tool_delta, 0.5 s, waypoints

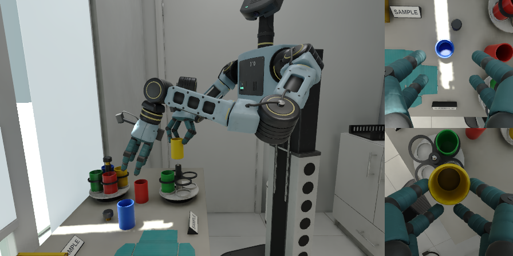R -52 211 857, -15 96 -26, -87 -1 48, 42, tips 19 -29 131, 19 30 131, -19 14 128, -19 -15 128. L -171 219 622, -37 93 1, 1 0 100, 56, tips 19 36 131, 19 -36 131, -19 -37 131, -19 37 131. Base. Camera 411, 0 19 98, 100 2 0

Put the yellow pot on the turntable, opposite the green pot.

R499449523503499490485t500510498i500484497m500500500r500501500 L500500500500500500501t500500500i500501500m500499500r500500500 B500500500
